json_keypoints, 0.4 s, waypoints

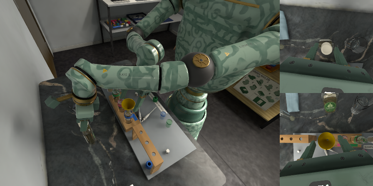R 498 55 169, 42 10 -90, 23 -97 0, 74. L 681 52 156, 25 -4 -97, -16 -99 0, 52. Base. Camera 645 369 607, -35 -57 -74, -88 47 6
{"right": {"points": [448.1, 42.9, 277.6, 487.7, 100.8, 169.5, 509.1, 9.2, 169.2]}, "left": {"points": [651.0, 56.8, 271.8, 675.5, 16.0, 155.8, 686.8, 87.6, 155.7]}, "base": [0.0, 0.0, 0.000]}

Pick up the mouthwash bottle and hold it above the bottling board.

{"right": {"points": [447.9, 42.9, 278.5, 487.3, 100.8, 170.3, 508.7, 9.2, 169.9]}, "left": {"points": [650.8, 56.5, 272.1, 677.2, 26.9, 156.2, 685.0, 76.3, 156.1]}, "base": [0.4, 0.0, 0.000]}
